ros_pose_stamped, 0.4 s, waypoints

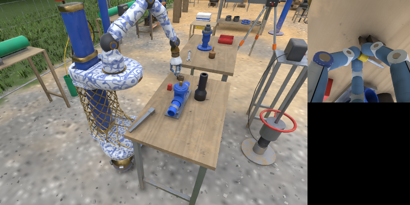R 383 350 752, 12 0 -99, 99 7 12, 6, tips 0 -6 146, 13 5 147, -12 4 147. Base. Camera 711 -794 1433, -33 70 -64, 91 41 -2
pose: {position: {x: 0.3829, y: 0.3496, z: 0.7523}, orientation: {x: 0.681, y: 0.729, z: 0.043, w: 0.043}}
gripper: {position: 0.0060}
thumb: {thumb_x: 0.0000, thumb_y: -0.0065, thumb_z: 0.1456}
index: {index_x: 0.0127, index_y: 0.0055, index_z: 0.1467}
middle: {middle_x: -0.0121, middle_y: 0.0038, middle_z: 0.1470}
base: {forward: 0.0000, left: 0.0000, turn_left: 0.000}

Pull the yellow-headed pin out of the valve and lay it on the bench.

pose: {position: {x: 0.3840, y: 0.3534, z: 0.7509}, orientation: {x: 0.681, y: 0.730, z: 0.047, w: 0.042}}
gripper: {position: 0.0000}
thumb: {thumb_x: 0.0000, thumb_y: -0.0055, thumb_z: 0.1447}
index: {index_x: 0.0048, index_y: 0.0032, index_z: 0.1427}
middle: {middle_x: -0.0041, middle_y: 0.0029, middle_z: 0.1430}
base: {forward: -0.0001, left: 0.0000, turn_left: 0.000}
